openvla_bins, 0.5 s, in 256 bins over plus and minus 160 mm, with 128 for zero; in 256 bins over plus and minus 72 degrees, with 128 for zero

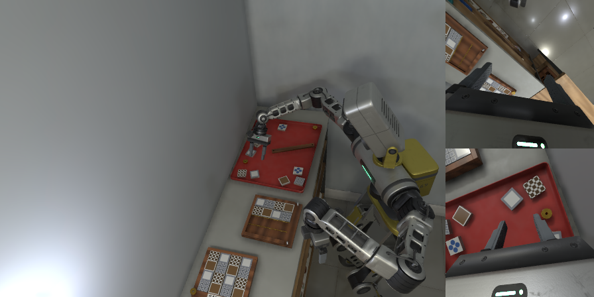R 176 38 1897, -10 94 33, -87 -25 43, 56. L 318 329 1260, 16 69 71, 19 68 -71, 110. Base. Camera 1466, -16 -69 -71

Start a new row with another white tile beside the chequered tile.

111 92 175 128 131 129 139 128 128 128 128 128 128 255 128 128 128
